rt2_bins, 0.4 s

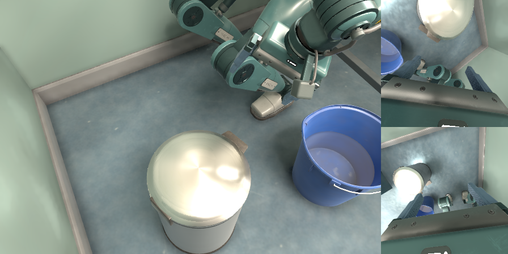R 474 77 735, 0 0 -100, 0 -100 0, 110. L 279 374 584, 18 -34 -92, 59 -71 38, 110. Camera 567 655 1020, -23 -49 -84, -89 46 -2

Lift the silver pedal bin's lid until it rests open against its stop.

0 128 128 128 128 128 128 0 120 122 87 102 111 181 0
